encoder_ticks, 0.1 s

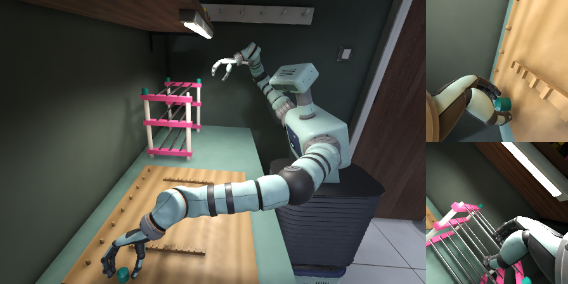R joints 149 84 -72 111 113 -94 83, 543 -169 384, 42 8 -90, 89 16 43, 40, tips 10 11 105, 17 65 106, 4 62 107. L joints 98 80 -86 57 80 -43 20, 733 587 27, 10 50 -86, -99 1 -11, 38, tips 13 -14 104, 17 -64 105, 4 -65 105. Torso joints 75. Base. Camera 526 873 512, 3 -90 -42, -100 -5 4
3739,3001,1226,3315,3329,975,2997,40,10,11,105,17,65,106,4,62,107,3158,2962,1067,2700,2961,1554,2278,38,13,-14,104,17,-64,105,4,-65,105,75,0,0,2048

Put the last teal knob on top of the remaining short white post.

3739,3001,1226,3315,3329,974,2997,40,10,10,104,17,66,106,3,62,107,3158,2962,1067,2700,2962,1554,2278,29,13,-21,105,19,-61,106,3,-62,106,75,0,0,2048
